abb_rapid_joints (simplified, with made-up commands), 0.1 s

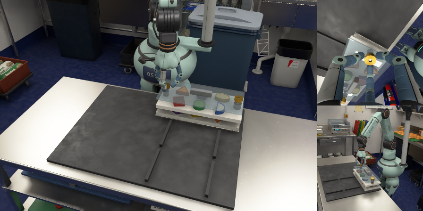R joints -19 15 119 -2 42 -158, 386 131 119, -1 0 -100, -100 3 1, 32, tips 0 -24 147, 21 12 147, -20 12 146. Torso joints 314. Base. Camera 1255 361 711, -76 -23 -61, -29 96 0
MoveAbsJ [-18.7,15.0,118.7,-2.3,42.3,-157.8], v10, fine, tool0;
g_MoveTo 31.5;
Set_thumb [0.0,-23.8,147.0];
Set_index [21.1,11.9,147.1];
Set_middle [-20.3,11.5,146.2];
Set_torso [314.3];
Set_base [0.0,0.0,0.0];

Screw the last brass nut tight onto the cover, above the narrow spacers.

MoveAbsJ [-18.8,15.1,118.6,-2.6,42.4,-159.9], v20, fine, tool0;
Set_index [21.2,11.9,147.1];
Set_middle [-20.2,11.4,146.3];
